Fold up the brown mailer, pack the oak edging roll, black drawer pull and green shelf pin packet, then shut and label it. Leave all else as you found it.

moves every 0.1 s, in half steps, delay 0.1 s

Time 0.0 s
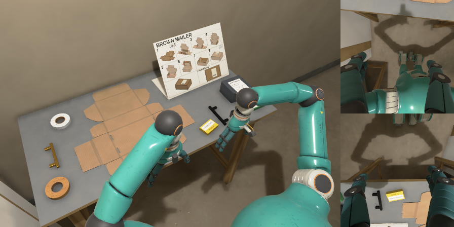C548 R565705403499600500416499446126t500425646i512574647m488574647e635664424 L499681352500600501584500554126t500575645i512426647m488426647e462659299

hold
R500496500 L500496500
R500486500e492506508 L500488498e504484494
R500476498e488504510 L502476498e506470492
R502466498e490492508 L502464498e506462494
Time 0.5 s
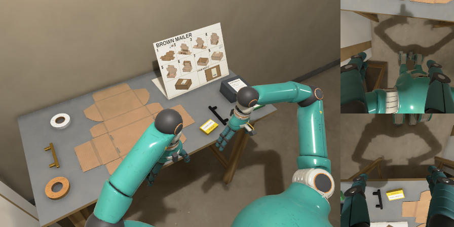C548 R565702402499600500416499446126t500425646i512574647m488574647e634665425 L499677352500600501584500554126t500575645i512426647m488426647e462655298

R502456500502500500500e490484504 L500456498e506458496
R500448500e488478502 L500450500e508456498
R500452500e488476500 L500452500e508458500
R500460500e494476500 L500458500502500502500e506460498
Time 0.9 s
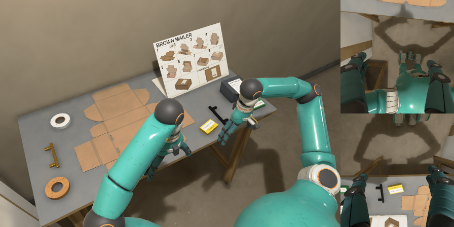C548 R565691402499600501416500446126t500425646i512574647m488574647e632660426 L499667351500600500584500554126t500575645i512426647m488426647e464646298

R500462500e496474498 L500460500e504460496
R500460500e496470498 L500460500e506458496
R498458500e494470498 L500460500e506458496
R498456500e494470498 L500458502e506458498
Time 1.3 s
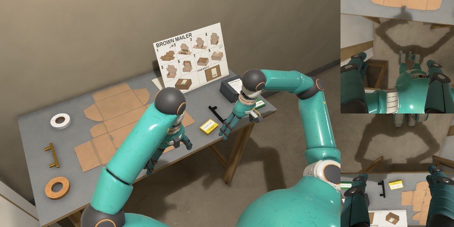C548 R565682402499600500416500446126t500425646i512574647m488574647e631654426 L499658351499600501584500554126t500575645i512426647m488426647e465637297

R500462500e498470498 L500460502e506460496
R500462500e498472498 L500462500e506462496
R500462500e496472498 L500462500e504464498
R500462500e498470498 L500462500e504462498
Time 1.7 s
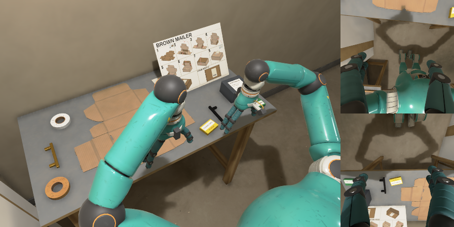C548 R565674402499600500416500446126t500425646i512574647m488574647e630649425 L499650351499600501584500555126t500575645i512426647m488426647e466630296

R500462500e498470498 L500462500e504460496
R500460500e498470496 L500460500e504460496
R500460500e498468496 L500460500e504460496
R500460500e498468496 L500460500e504460498
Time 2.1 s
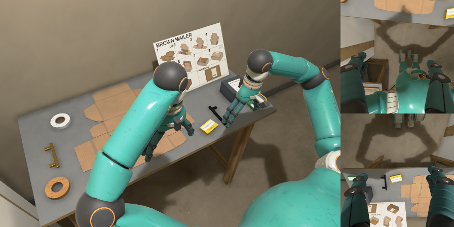C548 R565664402499600500416500446126t500425646i512574647m488574647e629640424 L499640351499600501584500554126t500575645i512426647m488426647e467619296

R500460500e496470496 L500460500e504460498
R500468500e498472496 L500468502e504462496
R498478502e504474496 L498478502e502466492
Re504486498 L498492502498500498500e500480496
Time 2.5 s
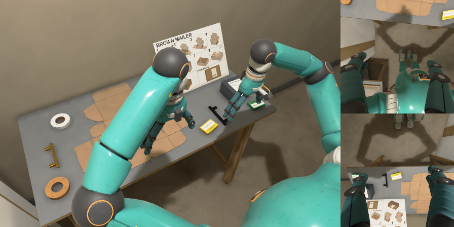C548 R565657402499600500416500446126t500425646i512574647m488574647e629634423 L499633352499600501584500554126t500575645i512426647m488426647e468611295

R498500502 Le498496500
hold
R500498500500500500500 L500498500
hold
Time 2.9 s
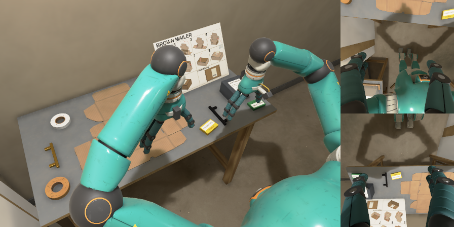C548 R565658403500600500416500446126t500425646i512574647m488574647e629634423 L499633352500600500584500555126t500575645i512426647m488426647e468611295

hold
hold
L500498500
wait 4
B501502500
B503506499
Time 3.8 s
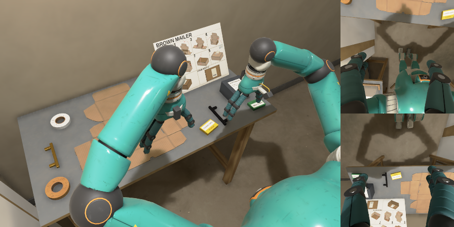C548 R565658403499600500416500446126t500425646i512574647m488574647e629634423 L499633352500600501584500555126t500575645i512426647m488426647e467611295

B506513498
B510519497
B513525496
B515529496
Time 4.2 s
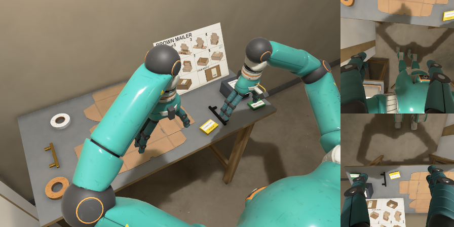C548 R559657402499600500416499446126t500425646i512574647m488574647e621634422 L493633352500600501584500554126t500575645i512426647m488426647e459610295

B517532496
B518533495
B517533495
B516531495
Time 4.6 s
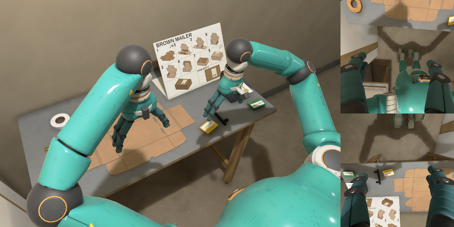C548 R546657401499600500415500447126t500425646i512574647m488574647e610634421 L479633352500600501585500553126t500575645i512426647m488426647e447610295

B515529496
B513525496
B510519497
B507513498
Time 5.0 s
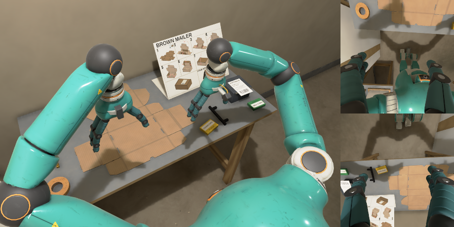C548 R533657401500600500414500449126t500425646i512574647m488574647e597633419 L465633352500600501586499552126t500575645i512426647m488426647e432610296

B503507499
hold
hold
hold
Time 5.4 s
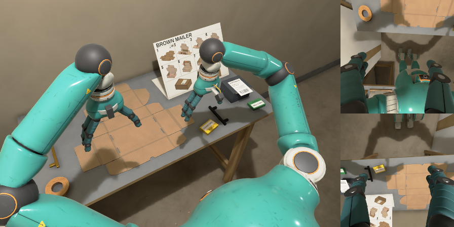C548 R529657400500600500414500449126t500425646i512574647m488574647e594633419 L461633352500600501586499551126t500575645i512426647m488426647e428611296

R500500500
hold
hold
hold
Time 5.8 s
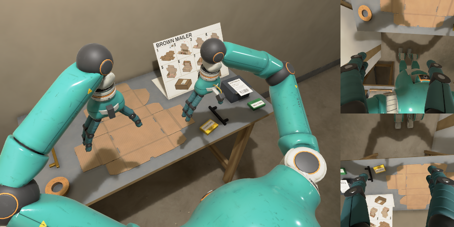C548 R529657400500600500414500449126t500425646i512574647m488574647e594633419 L461633352500600501586500551126t500575645i512426647m488426647e428610296

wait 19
R498502502
R492502504500502504500
R484504508502502506500
R478508515504504510500
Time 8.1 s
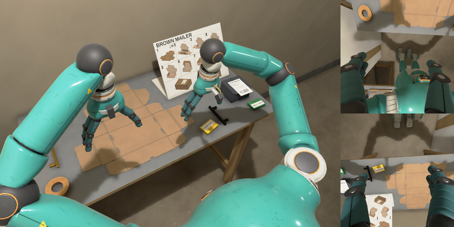C548 R527658401497600501414498450126t500425646i512574647m488574647e593634419 L461633352500600501586500551126t500575645i512426647m488426647e428610296

R473510521504506512500
R465510527506506516500
R457512533509506518500e502506502
R453512539511508520500
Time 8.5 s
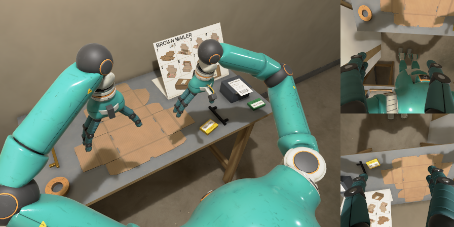C548 R519660407486599506412491453126t500425646i512574647m488574647e593636419 L461633352500600501586500551126t500575645i512426647m488426647e428610296

R449510546513508524500
R444510552515506528500
R442508560519506529500e504516504
R440504568523506529500e500510502
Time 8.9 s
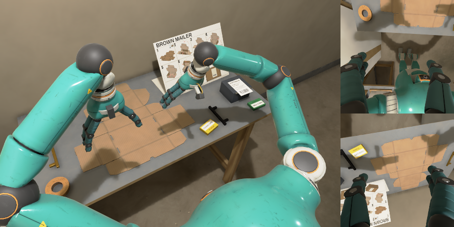C548 R507662419468593518413478457126t500425646i512574647m488574647e593639420 L461633352500600501586500551126t500575645i512426647m488426647e428611296

R440500574525506529500
R440496580529504531500
R443496584533502531500
R445488586539500531500
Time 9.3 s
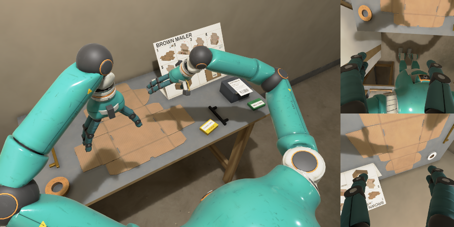C548 R493662437450578537417469454126t500425646i512574647m488574647e592643421 L461633352500600501586500551126t500575645i512426647m488426647e428610296

R449482586543496529500
R454476581547494527500e506518502
R458474575551492524500
R460470567555488522500
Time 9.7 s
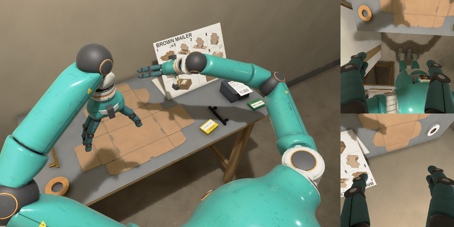C548 R482656456435550557425471440126t500425646i512574647m488574647e593648422 L462633352500600501586500551126t500575645i512426647m488426647e428610296

R464476557557484516500
R467474543558482512500
R467480527562478508500
R468490511564474502500e504530502
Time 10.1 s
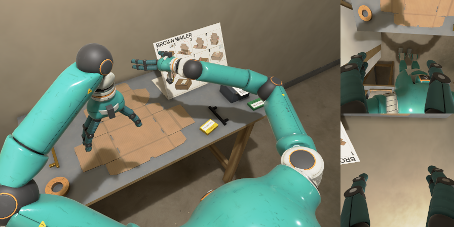C548 R474650466423517562437496423126t500425646i512574647m488574647e593655422 L461633352500600501586500551126t500575645i512426647m488426647e428610296

R470502497564472498500e504528502
R469510481564470494500e504530500
R467512463566466488500e498526500
R462516449566464486500e494520498
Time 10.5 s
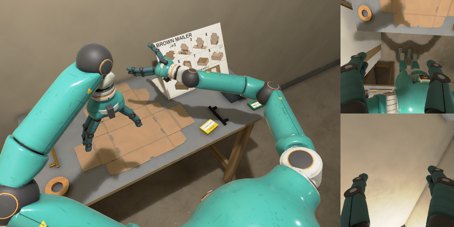C548 R467650461411494545457538418126t500425646i512574647m488574647e593660422 L462633352500600501586500551126t500575645i512426647m488426647e428610296

R460518437566462484500e488514498
R460514429565460480500
R462524427563460476500
R466528429563462474500
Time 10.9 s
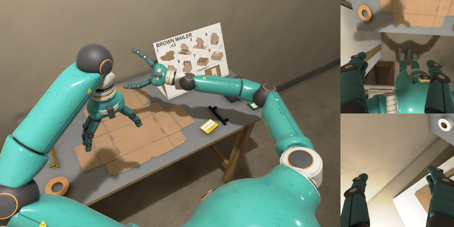C548 R458655446401494513487579440126t500425646i512574647m488574647e590662422 L461633352500600501586500551126t500575645i512426647m488426647e428610296

R472542437561464470500e476490499
R482554449559468466500e476492499
R491568464557472460500e476490497
R499572480555476460500e476486497
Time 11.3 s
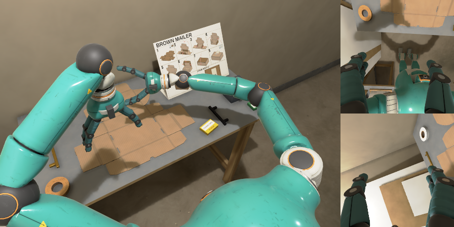C548 R454667433402519491521596482126t500425646i512574647m488574647e584659421 L461633352500600501586500551126t500575645i512426647m488426647e428610296

R506578496553478458500e476488497
R514576510551482456500e476488497
R521568523549488456500e480486497
R527562533545492457500e478488497
